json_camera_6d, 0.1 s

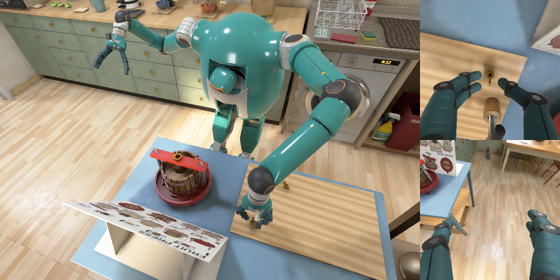R -456 -332 1039, -23 97 0, -97 -23 6, 126, tips 0 -75 146, 12 74 147, -12 74 147. L 148 265 766, 5 67 74, -99 -8 15, 28, tips 0 23 145, 12 -22 146, -12 -23 146. Base. Camera 1581, -5 -68 -73
{"right": {"position": [-0.456, -0.332, 1.039], "rotation": [-0.055, -0.013, -0.998, -0.971, -0.233, 0.057], "gripper": 0.126, "thumb": [0.000, -0.075, 0.146], "index": [0.012, 0.074, 0.147], "middle": [-0.012, 0.074, 0.147]}, "left": {"position": [0.148, 0.265, 0.766], "rotation": [-0.162, 0.734, -0.659, -0.985, -0.083, 0.149], "gripper": 0.028, "thumb": [0.000, 0.023, 0.145], "index": [0.012, -0.022, 0.146], "middle": [-0.012, -0.023, 0.146]}, "base": [0.000, 0.000, 0.000]}

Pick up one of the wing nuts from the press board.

{"right": {"position": [-0.456, -0.332, 1.038], "rotation": [-0.056, -0.014, -0.998, -0.971, -0.232, 0.057], "gripper": 0.126, "thumb": [0.000, -0.075, 0.146], "index": [0.012, 0.074, 0.147], "middle": [-0.012, 0.074, 0.147]}, "left": {"position": [0.148, 0.277, 0.779], "rotation": [-0.158, 0.734, -0.661, -0.986, -0.081, 0.146], "gripper": 0.023, "thumb": [0.000, 0.020, 0.144], "index": [0.012, -0.020, 0.147], "middle": [-0.012, -0.021, 0.145]}, "base": [0.000, 0.000, 0.000]}
